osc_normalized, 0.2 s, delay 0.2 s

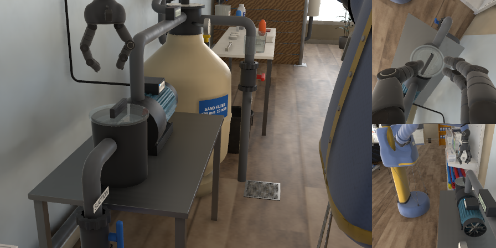R 739 -434 947, 0 0 -100, 90 43 0, 44, tips 0 -35 176, 15 32 177, -15 32 177. Camera 275 723 1224, 19 -92 -35, -98 -20 1

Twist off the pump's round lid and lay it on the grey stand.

[0.003, -0.157, -0.130, 0.010, -0.011, -0.181, 0.34, 0.000, 0.000, 0.000, 0.000, 0.000, 0.000, 0.000, 0.000, 0.000]
